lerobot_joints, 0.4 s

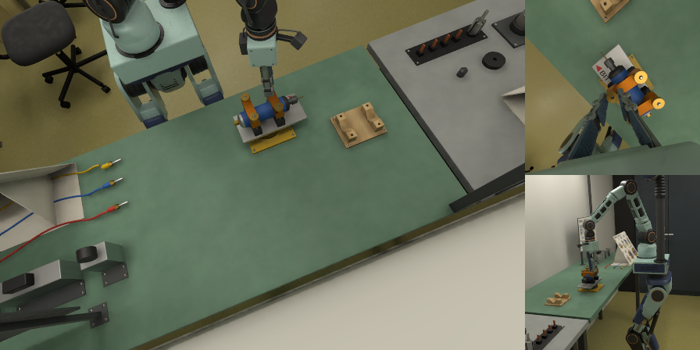R joints -53 19 -11 115 5 47 150, 338 288 147, -1 0 -100, 93 -38 -1, 24. Torso joints 388. Base. Camera 829 154 789, -37 4 -93, 36 93 -11
{"j1.pos": -52.7, "j2.pos": 18.8, "j3.pos": -11.4, "j4.pos": 115.1, "j5.pos": 5.4, "j6.pos": 47.1, "j7.pos": 150.4, "grip.pos": 17, "t1.pos": 388.3, "forward.pos": 0.0, "left.pos": 0.0, "turn_left.pos": 0.0}

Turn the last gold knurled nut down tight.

{"j1.pos": -56.2, "j2.pos": 19.1, "j3.pos": -15.6, "j4.pos": 115.1, "j5.pos": 7.5, "j6.pos": 47.2, "j7.pos": 171.3, "grip.pos": 0, "t1.pos": 388.3, "forward.pos": 0.0, "left.pos": 0.1, "turn_left.pos": 0.0}
